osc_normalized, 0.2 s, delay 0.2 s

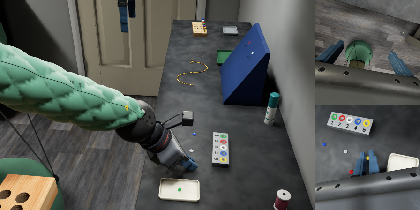R 841 -355 16, 58 27 -77, 42 -91 0, 9. L 641 -22 245, 0 0 -100, 0 -100 0, 110. Camera 829 -963 590, -9 83 -56, 99 11 0

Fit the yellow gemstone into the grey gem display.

[0.058, 0.017, 0.113, -0.035, 0.081, -0.027, 0.88, -0.001, -0.003, 0.001, 0.003, 0.001, 0.001, -1.00]
